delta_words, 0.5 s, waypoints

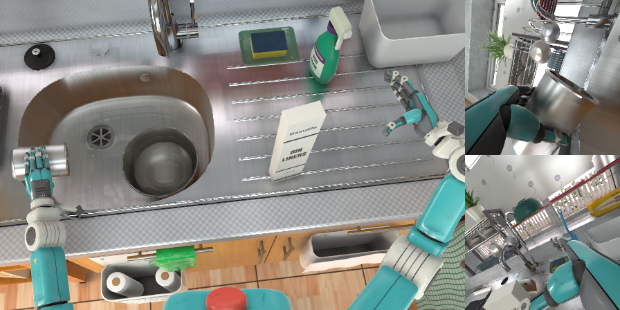R 243 607 347, -98 7 18, 18 0 98, 63, tips 10 -25 70, 14 87 70, 2 88 71, -8 88 69, -21 83 54. L -411 866 335, -38 55 74, -9 78 -62, 63, tips 10 1 83, 13 -72 80, 3 -72 81, -8 -71 80, -18 -70 66. Camera 1676, 0 92 38, 100 0 0

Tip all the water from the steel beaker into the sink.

R right 0 tipaway 0 close 1t500499501i500500500m500499500r500500500l500500500 L right 1 up 7 near 5 tipaway 3 tipright 21 close 14t498460494i500513503m501513501r502514502
